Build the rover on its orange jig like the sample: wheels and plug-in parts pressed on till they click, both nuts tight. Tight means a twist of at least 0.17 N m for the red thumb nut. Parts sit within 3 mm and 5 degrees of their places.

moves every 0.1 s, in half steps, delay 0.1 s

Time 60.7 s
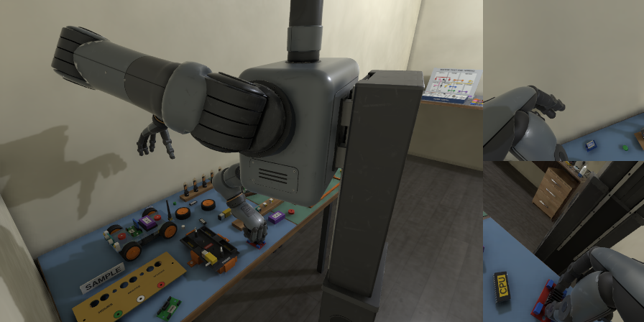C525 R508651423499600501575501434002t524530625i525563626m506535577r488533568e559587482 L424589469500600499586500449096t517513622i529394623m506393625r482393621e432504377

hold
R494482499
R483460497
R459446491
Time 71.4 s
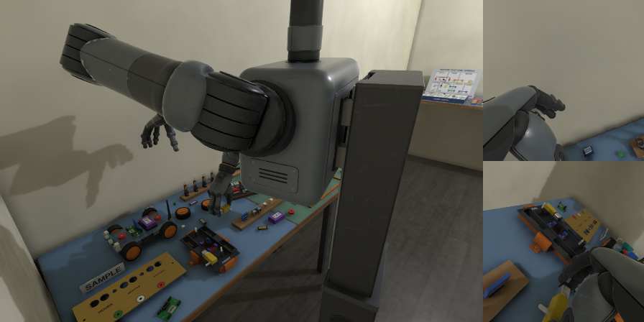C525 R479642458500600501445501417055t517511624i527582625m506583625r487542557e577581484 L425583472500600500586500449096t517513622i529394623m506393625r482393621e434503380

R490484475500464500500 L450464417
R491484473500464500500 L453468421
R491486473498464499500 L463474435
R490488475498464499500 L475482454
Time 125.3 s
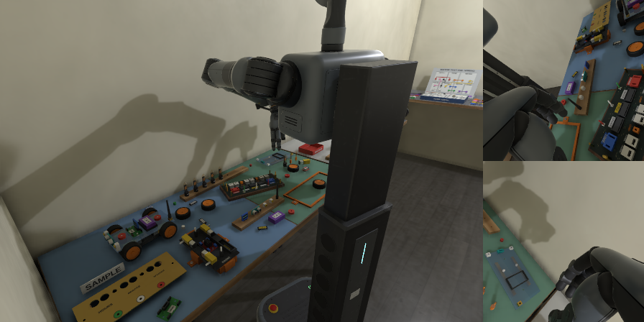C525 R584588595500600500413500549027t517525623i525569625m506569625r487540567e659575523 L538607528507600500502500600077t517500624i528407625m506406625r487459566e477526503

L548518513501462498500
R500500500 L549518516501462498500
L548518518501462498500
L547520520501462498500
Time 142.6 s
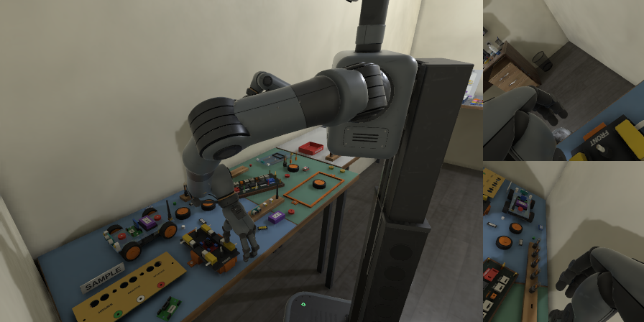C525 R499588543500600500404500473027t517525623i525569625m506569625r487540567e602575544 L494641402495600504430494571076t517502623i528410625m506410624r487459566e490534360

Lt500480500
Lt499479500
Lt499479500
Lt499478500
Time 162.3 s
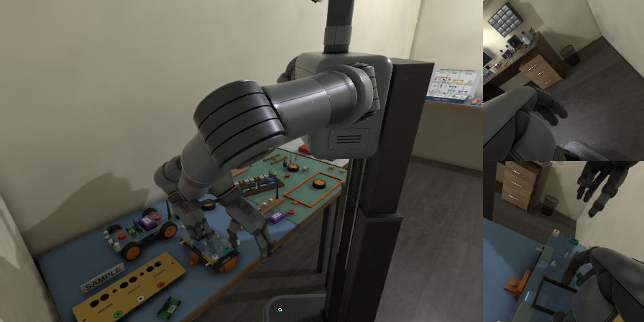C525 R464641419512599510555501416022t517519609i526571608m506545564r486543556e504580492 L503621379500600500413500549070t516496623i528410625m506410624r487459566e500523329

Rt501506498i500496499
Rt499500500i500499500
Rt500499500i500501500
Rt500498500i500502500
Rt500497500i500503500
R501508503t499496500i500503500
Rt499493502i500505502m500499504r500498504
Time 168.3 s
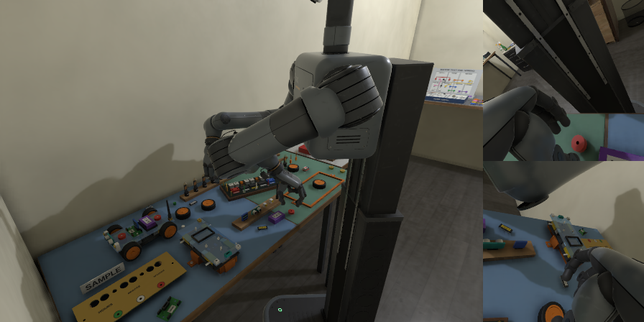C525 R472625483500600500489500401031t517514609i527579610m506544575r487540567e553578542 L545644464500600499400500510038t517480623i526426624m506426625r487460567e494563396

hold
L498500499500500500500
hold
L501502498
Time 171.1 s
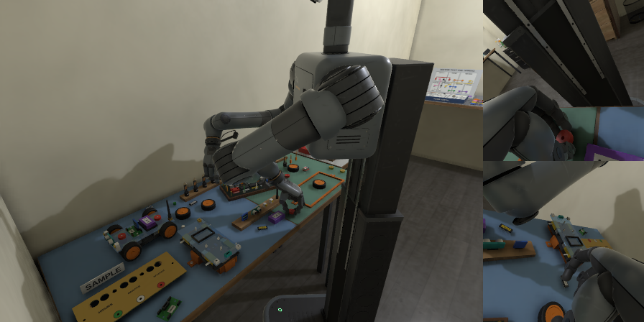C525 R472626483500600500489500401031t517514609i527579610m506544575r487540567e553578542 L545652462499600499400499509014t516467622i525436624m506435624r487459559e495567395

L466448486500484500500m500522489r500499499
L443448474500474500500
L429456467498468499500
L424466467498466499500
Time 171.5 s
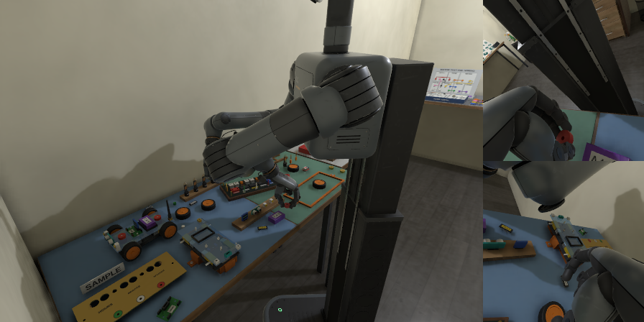C525 R472626483500600499489500401031t517514609i527579610m506544575r487540567e553578542 L538642459499600500400499497014t516467622i525436624m506436624r487458557e490561387

L424474467500464500500
L424478467500464500500
L424484467500464500500
L422486466500466500500
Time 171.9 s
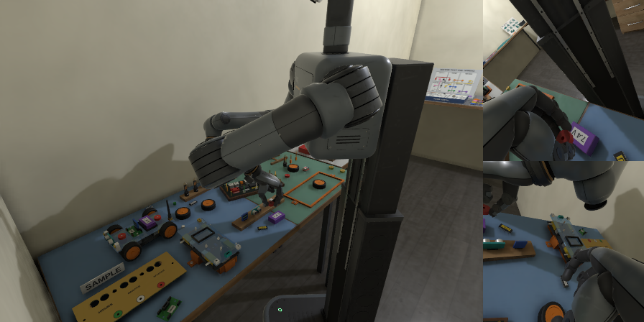C525 R472626483500600500489500401031t517514609i527579610m506544575r487540567e553578542 L521636452500600499404499471014t516467622i525436624m506436624r487458557e487555370

L422488466500466500500
L422490466500464500500
L424492467500464500500
L424492467500466500500
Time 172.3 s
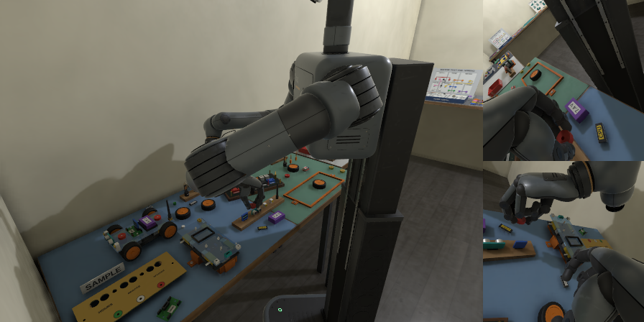C525 R472626483500600500489500401031t517514609i527579610m506544575r487540567e553578542 L505633445500600499415499447014t516467622i525436624m506436624r487458557e489551357

L424492467500466500500
L424494467502464501500
L422496466502464501500
L424498467500464500500
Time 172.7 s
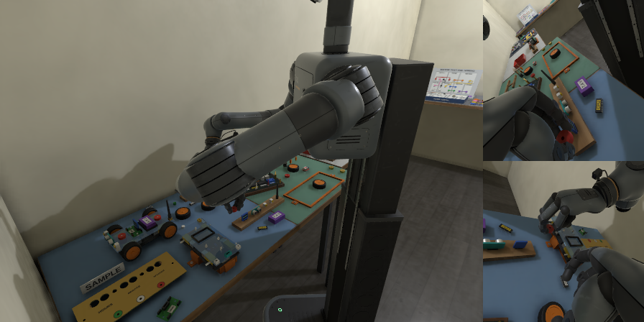C525 R472626483500600500489500401031t517514609i527579610m506544575r487540567e553578542 L488631438500600500432500427014t516467622i525436624m506436624r487458557e492549347

L422500466500466500500
L424502467500466500500
L426504468500466500500
L432508469499468502500
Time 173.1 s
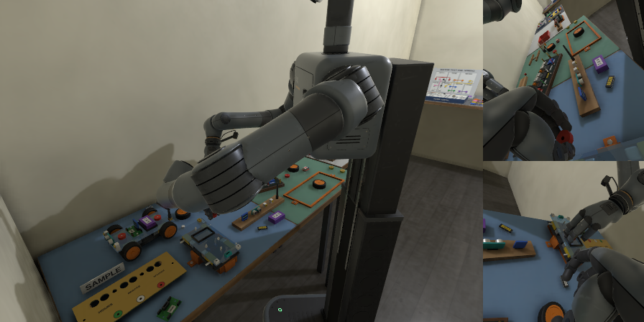C525 R472626483500600500489500401031t517514609i527579610m506544575r487540567e553578542 L472631430501600500453500412014t516467622i525436624m506436624r487458557e495548342

L448514477499476502500
L468518487500484500500
L484514495
hold
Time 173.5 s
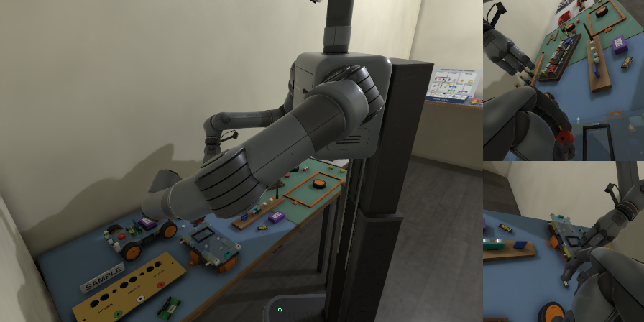C525 R472626483500600500489500401031t517514609i527579610m506544575r487540567e553578542 L460634425501600500471500404014t516467622i525436624m506436624r487458557e496550341

L500500500501500503500
L503498499
hold
hold
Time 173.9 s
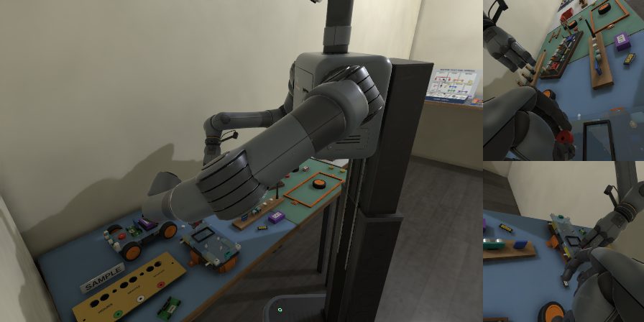C525 R472626483500600500489500401031t517514609i527579610m506544575r487540567e553578542 L460635425500600500471500404014t516467622i525436624m506436624r487458557e496550340

L498502499501504498500
L497506498501506498500
L497508498
L498508499
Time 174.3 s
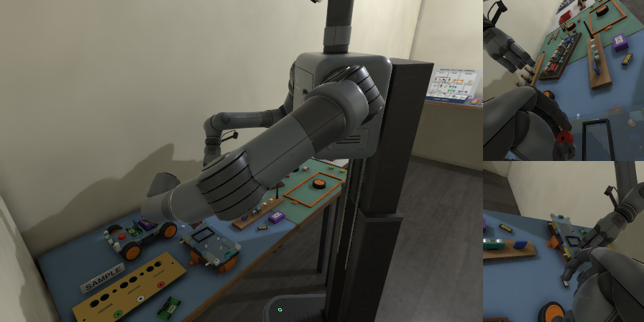C525 R472626483500600500489500401031t517514609i527579610m506544575r487540567e553578542 L459635425501600501469501405014t516467622i525436624m506436624r487458557e496551341

L500508500
L502510501
L500510500
L500510500
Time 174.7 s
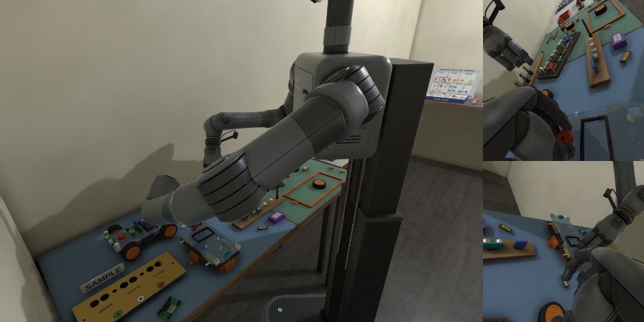C525 R472626483500600500489500401031t517514609i527579610m506544575r487540567e553578542 L459637425501600501469501405014t516467622i525436624m506436624r487458557e496552342

L500506500
L500504500
hold
hold
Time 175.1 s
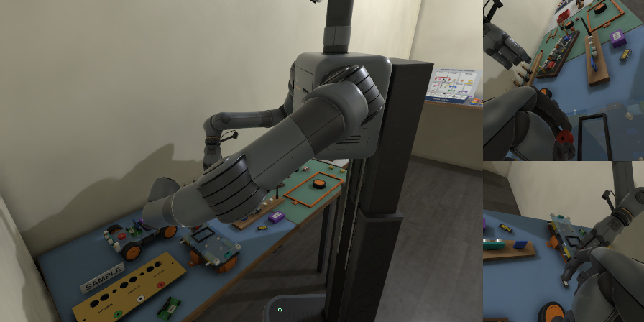C525 R472626483500600500489500401031t517514609i527579610m506544575r487540567e553578542 L459639425501600501469501405014t516467622i525436624m506436624r487458557e496553342

hold
L498500499500544500500
L497502498498588499500
L496502502498606499500
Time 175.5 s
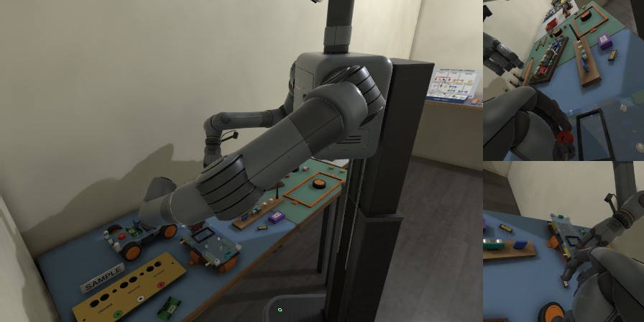C525 R472625483500600500489500401031t517514609i527579610m506544575r487540567e553578542 L459639424501600501449501414014t516467622i525436624m506436624r487458557e495554345

L496500502498600499500
L498500503500562500500
L499500502500522500500
L501500498499504502500
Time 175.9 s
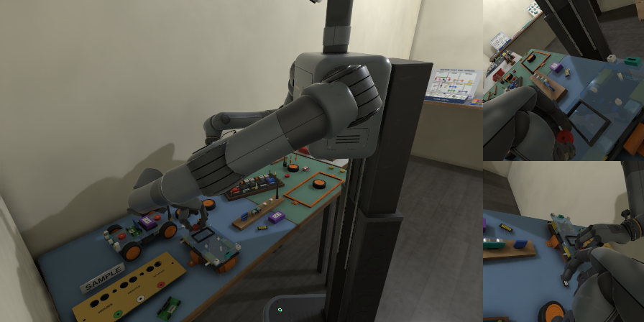C525 R472626483500600500489500401031t517514609i527579610m506544575r487540567e553578542 L458639425502600500411502454015t517467622i525436624m506436624r487458557e488554363

hold
L498500499
Lt504471487i499516494m500517492r500499500
Lt501490497i500505499m500506498r500499500
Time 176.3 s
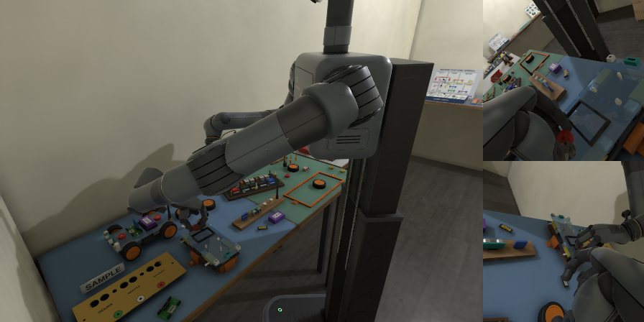C525 R472626483500600500489500401031t517514609i527579610m506544575r487540567e553578542 L458639425501600500411501455015t517467622i525436624m506436624r487458557e488554363

Lt500501500i500499500m500499500r500501500
Lt500501500i500499500r500501500
Lt500501500i500498500m500498500
Lt500501500i500498500m500498500
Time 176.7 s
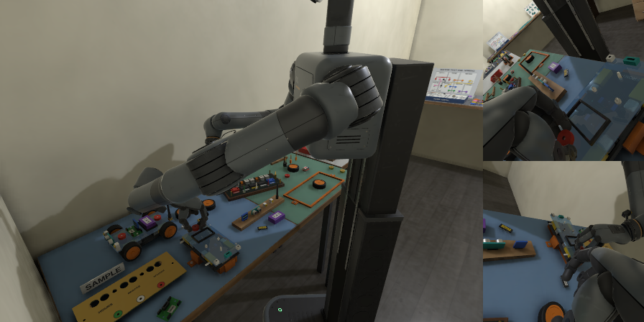C525 R472626483500600500489500401031t517514609i527579610m506544575r487540567e553578542 L458639425501600500411501455020t517470623i525434624m506434624r487458557e488554363

Lt500506500i501495500m500495500r500500501
Lt499507500i501493500m500495500r500501505
Li501492501m500497500r500501505
Lt500502501i501492501m500501500r500501506
L503500499i501492501m500501500r500501505
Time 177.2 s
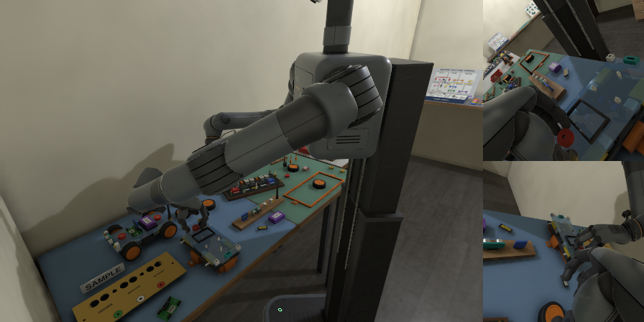C525 R472626483500600500489500401031t517514609i527579610m506544575r487540567e553578542 L458639425501600500411501455030t517476623i526430624m506429624r487459561e488554363

L504494498
L506486499500494500500t500498500i500497501r500500502
L506478501500460500500t501490498i500504500m500504499r500499500
L505476503499422502500t501482495i499510498m500508497r500500497
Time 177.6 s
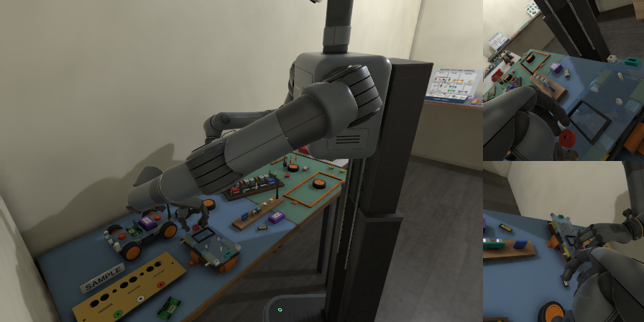C525 R472626483500600500489500401031t517514609i527579610m506544575r487540567e553578542 L458637425501600500412501453032t517476624i526425624m506430624r487460566e488553362

L502484501499404502500t501481495i499511498m500509497r500500497
L502492501502400501500t499509502i500499501m500496502r500500502
L502498501503398499500m500493503
L502498501503404499500
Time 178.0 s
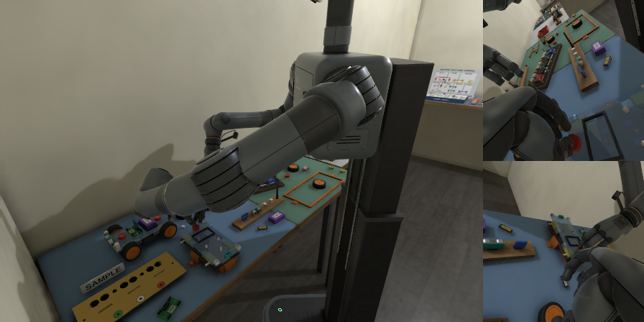C525 R472625483500600500489500401031t517514609i527579610m506544575r487540567e553578542 L459634425500600499457499410010t518462620i525434623m506437623r487460564e494551345

L502498504503440499500i500499500
L501498503
hold
hold
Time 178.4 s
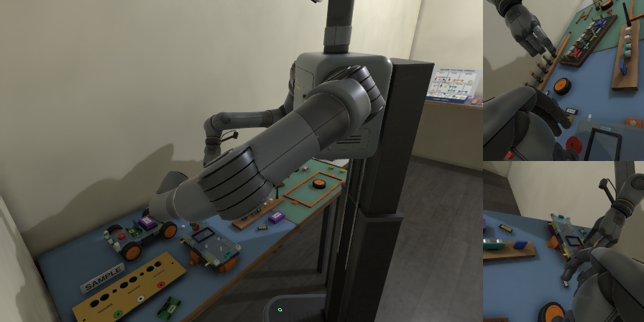C525 R472625483500600500489500401031t517514609i527579610m506544575r487540567e553578542 L459634426501600500501500400029t517476624i526430625m506430625r487459567e498547337

Lt500496500i500502500m500503500
Lt500494500i500505500m500505500
Lt500494500m500505500
Lt500496500i500505500m500505500
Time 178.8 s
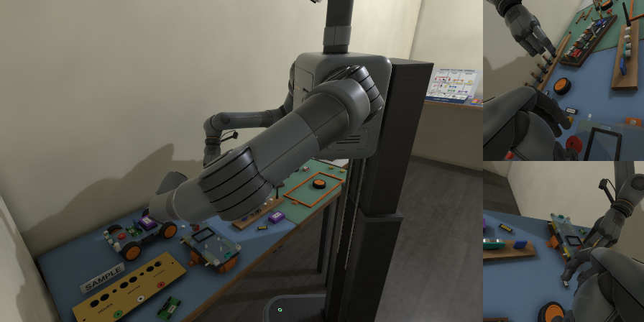C525 R472626483500600500489500401031t517514609i527579610m506544575r487540567e553578542 L459634426501600500501500400024t517473624i525432625m506433625r487459567e498548337

Lt501495499i500502500m500503499
Lt502482494i499509497m500509496r500500498
L501502498t500497499i500502499m500502499r500501500
L501512498t501491497i500506499m500505499r500500498
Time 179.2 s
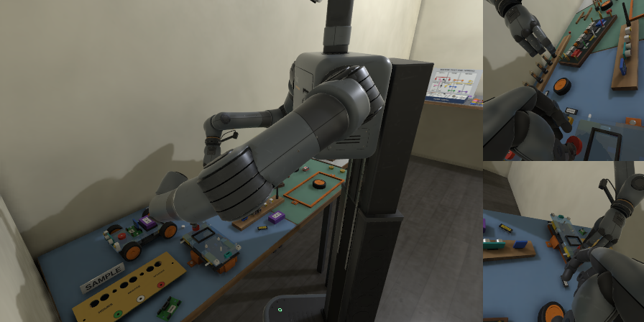C525 R472626483500600500489500401031t517514609i527579610m506544575r487540567e553578542 L459634426501600500501500400008t518464622i525438624m506440623r487459566e498548337

L500522500500506500500t499509503i500497502m500496502r500500501
L498518499499548502500
L498510499499592502500t499510503
L497512498498614499500t498511503m500496502
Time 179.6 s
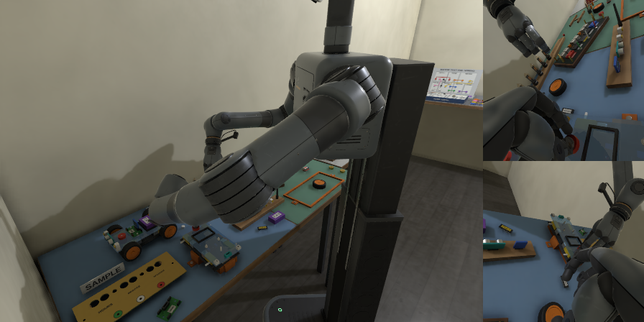C525 R473625483500600500489500401031t517514609i527579610m506544575r487540567e553578542 L459636426500600500487500401003t518460621i525439625m506441623r487460566e497551339

L495512497498618499500t498513503
L495512497500620500500t497514504m500500501
L497512498499620502500t496515504m500501500
L497512498499620502500t495517504
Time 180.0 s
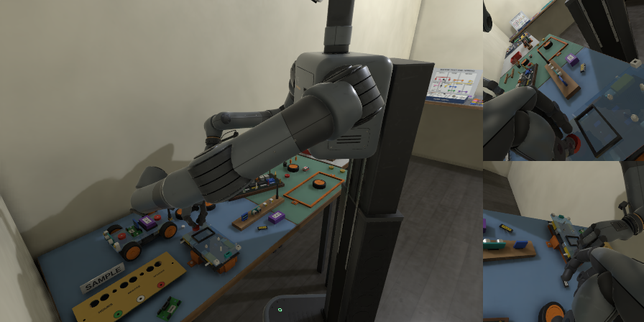C525 R473625483500600500489500401031t517514609i527579610m506544575r487540567e553578542 L459636426500600500417500445007t519461621i525438625m506437625r487460567e489553359

L497514498498620499500t495517503
L494514499498620499500t496517503
L493514500499620502500t496518503
L494514501500620500500t496519503
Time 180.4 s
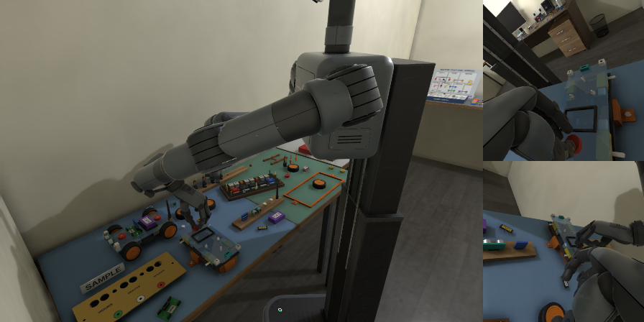C525 R473625483500600500489500401031t517514609i527579610m506544575r487540567e553578542 L459635426500600500404500529009t517463622i525438625m506438625r487460567e484549379

L495514504498620499500t497520503
L497514505498620499500t497521503
R496502502 L499512506498612499500t498514502
L500506504500572500500t502493499
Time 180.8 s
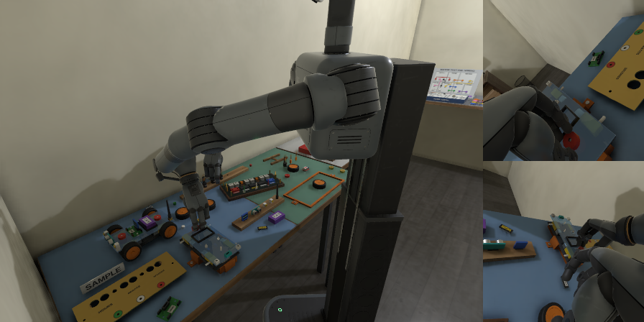C525 R473625483500600500489500401031t517514609i527579610m506544575r487540567e553578542 L459637426500600500461500592025t514479625i525436625m506438625r487460567e482542387

L501506503500528500500t503488498i500503499
Lt502489498i500504499m500500499
Li500504499
L498502503501492498500i500504499
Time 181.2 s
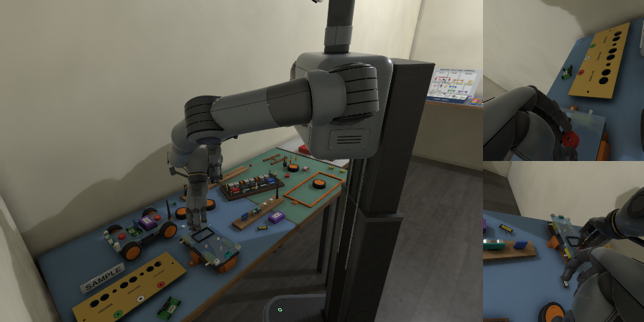C525 R473625483500600500489500401031t517514609i527579610m506544575r487540567e553578542 L459637426500600499492501600018t516471624i525436625m506438625r487460567e482537388

L499488502503452499500t501498500i500503499m500501500
R500500500 L500476500502408501500t501494499i500504499m500503499r500500499
L499480497500386500500t501494498m500503499r500500497
L498492496500382500500t500501501i500499501m500499501r500500501
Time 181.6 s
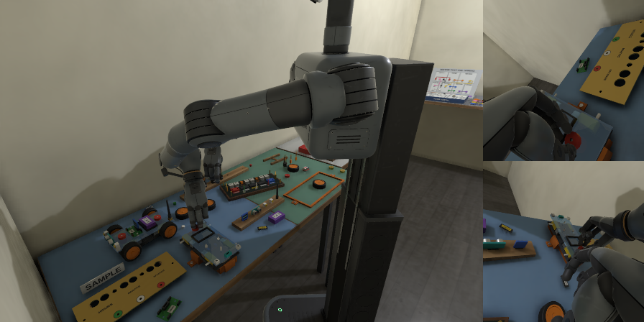C525 R472626483500600500489500401031t517514609i527579610m506544575r487540567e553578542 L459634426500600500458500591012t517467623i525439624m506439624r487460567e482540386

L498500496500382500500t500504501m500498501r500500501
L499500497503382499500
L499500497503382499500
L499500497500382500500e516516411
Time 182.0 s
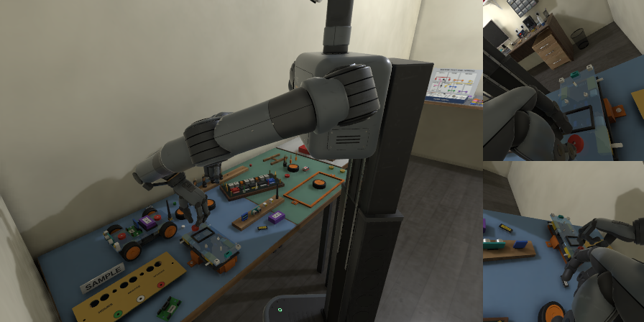C525 R472626483500600500489500401031t517514609i527579610m506544575r487540567e553578542 L458633426500600499403500526014t517468624i525438625m506438625r487460567e484548378

L501500498500382500500
L501498498502382501500
L503498499502382501500
L503500499502382501500
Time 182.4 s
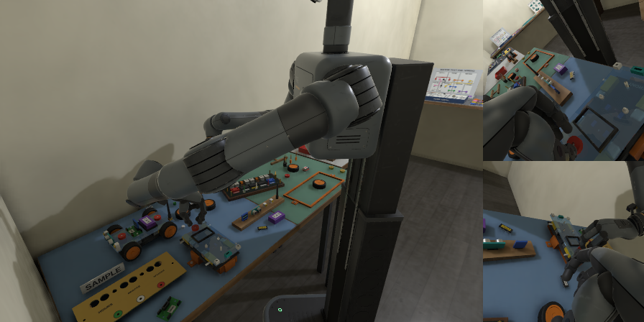C525 R472626483500600500489500401031t517514609i527579610m506544575r487540567e553578542 L458633426500600499419500442014t517469624i525438625m506438625r487460567e488551357

L503516499503382502500e544488410
L502526501503400502500e535490437
L503520502502480501500
R499500502 L502512501501568503500
